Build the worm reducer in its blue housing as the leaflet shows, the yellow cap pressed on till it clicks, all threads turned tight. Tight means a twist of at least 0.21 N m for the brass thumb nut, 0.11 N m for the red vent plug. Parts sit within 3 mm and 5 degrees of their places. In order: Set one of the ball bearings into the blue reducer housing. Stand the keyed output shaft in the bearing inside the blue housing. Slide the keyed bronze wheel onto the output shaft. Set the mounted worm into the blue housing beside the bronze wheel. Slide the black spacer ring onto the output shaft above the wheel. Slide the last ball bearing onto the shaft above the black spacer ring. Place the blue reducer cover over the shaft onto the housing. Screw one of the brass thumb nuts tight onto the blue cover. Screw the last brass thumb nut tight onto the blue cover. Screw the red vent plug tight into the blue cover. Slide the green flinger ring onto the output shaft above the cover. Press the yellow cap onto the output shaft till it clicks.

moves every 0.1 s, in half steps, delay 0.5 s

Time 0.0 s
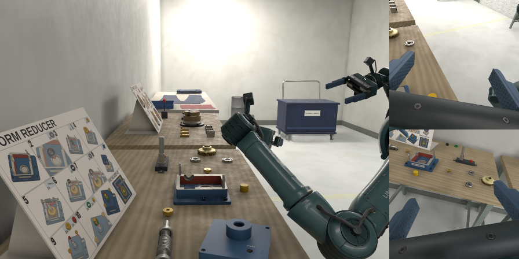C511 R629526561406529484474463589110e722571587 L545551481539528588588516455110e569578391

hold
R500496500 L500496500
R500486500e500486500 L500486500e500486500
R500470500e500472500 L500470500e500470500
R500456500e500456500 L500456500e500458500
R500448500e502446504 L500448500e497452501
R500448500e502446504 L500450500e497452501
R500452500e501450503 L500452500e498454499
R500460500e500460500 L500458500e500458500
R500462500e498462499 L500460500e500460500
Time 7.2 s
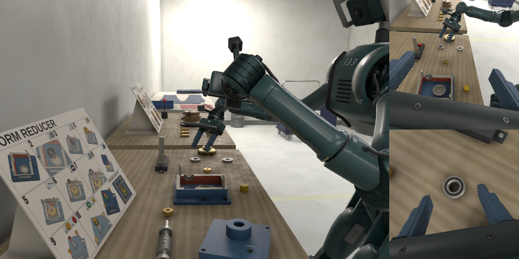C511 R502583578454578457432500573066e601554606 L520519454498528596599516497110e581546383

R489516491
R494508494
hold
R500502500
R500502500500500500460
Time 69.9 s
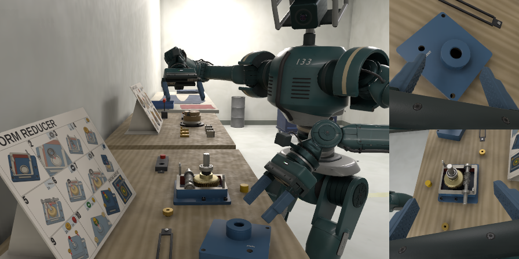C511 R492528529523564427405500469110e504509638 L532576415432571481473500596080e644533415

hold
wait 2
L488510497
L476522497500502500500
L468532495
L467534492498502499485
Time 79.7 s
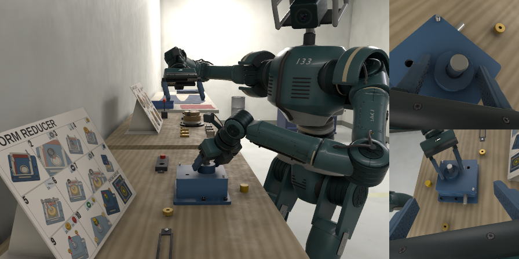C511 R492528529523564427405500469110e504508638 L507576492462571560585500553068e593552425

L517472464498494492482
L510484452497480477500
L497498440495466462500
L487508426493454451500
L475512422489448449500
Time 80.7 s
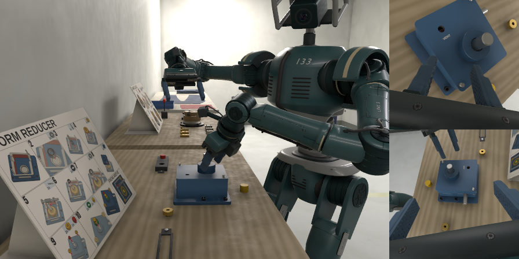C511 R492528529523564427405500469110e504509638 L509570474470583547564481574050e594543420

L436528463476434471500
L435532472473436474500
L443536482477448481500
L458538493484468488500
L476532497490486496500
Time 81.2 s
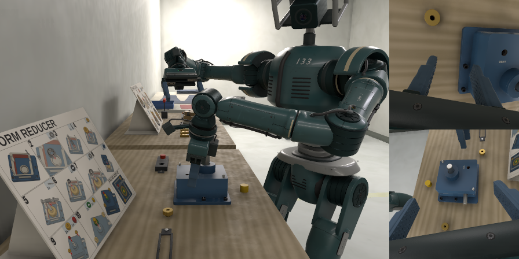C511 R492528529523564427405500469110e504509638 L497576457487597521507479598050e578534424

hold
L497506501499500502500
hold
hold
L497520501
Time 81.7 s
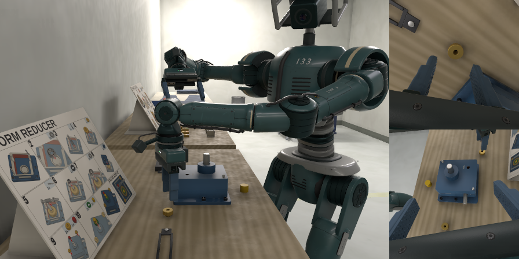C511 R491528529523564427405500469110e504509638 L483584452501600501462500592050e558529441

L497540501502500501488
L499550502
L500544500
L500530500
L498514499500500500462
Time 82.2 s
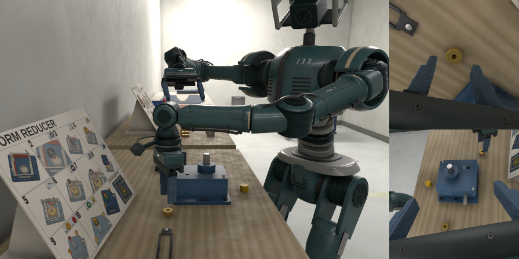C511 R492528529523564427405500469110e504509638 L482586452500600500461500592050e557529443

hold
hold
hold
L502498501500498500500
L507482504500488500500
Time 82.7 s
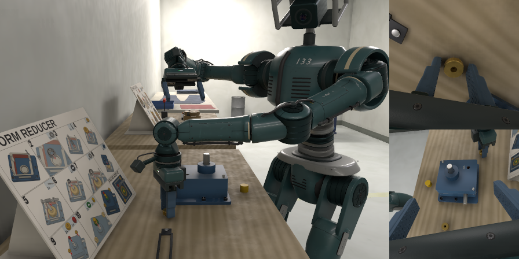C511 R492528529523564427405500469110e504509638 L482596452500600501461499592033e557533445

L514464511500472500500
L532444524500448500500
L550436537500428500500
L561434547501418498500
L567440551502414497500e530516474
L572448556502414497500e524514480
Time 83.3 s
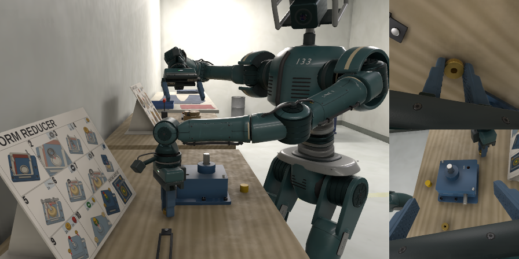C511 R491528529523564427405500469110e504509638 L482595452500600501458499591027e557533445

L575454558501412498500e526490469
L577462559501414498500e519462465
L576472556502420497500e513470475
L564488549502444497500e510492487
L546500535501470498500e507508497
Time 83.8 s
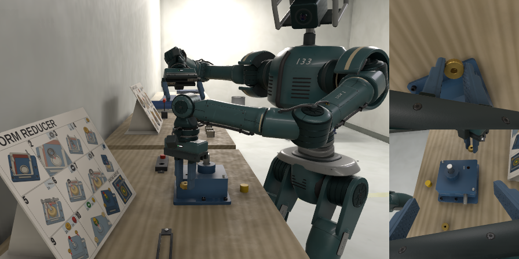C511 R492528529523564427405500469110e504508638 L495579462499600500413499550027e565534435

L525502520501488498500
hold
hold
hold
hold
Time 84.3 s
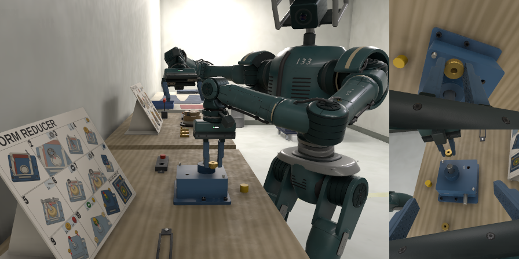C511 R492528529523564427405500469110e504509638 L513571476499600500401499483027e570530428

hold
L500502500
hold
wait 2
L511502493
L522506490
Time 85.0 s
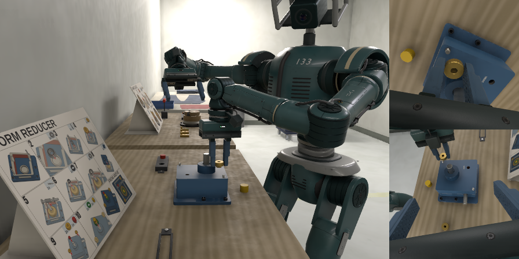C511 R492528529523564427405500469110e504509638 L516571478499600500403499478027e571531428

L520516491501500498500
L509524496
L503526499
L500520500
L500514500
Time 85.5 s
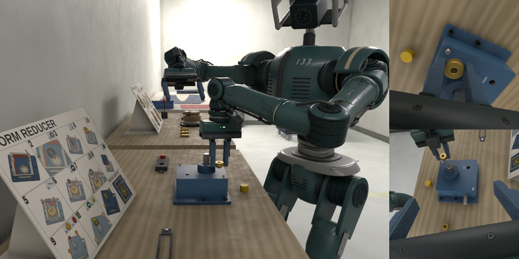C511 R491528529523564427405500469110e504509638 L517571478499600500403499478027e571531428

L500512500500508500500
L500510500500542500500
L500510500499582502500
L500510500499604502500
L500510500500610500500
